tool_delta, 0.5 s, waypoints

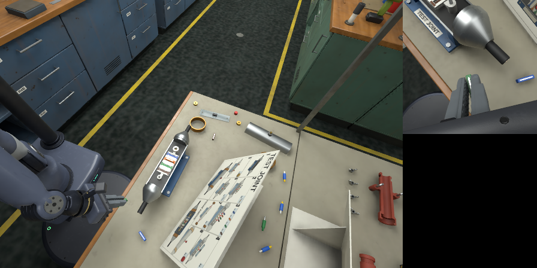R -215 686 179, 51 81 27, 63 -14 -76, 7. Base. Camera 785, 7 83 56, 100 -8 0

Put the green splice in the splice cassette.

R593500502465507533498 B500500500
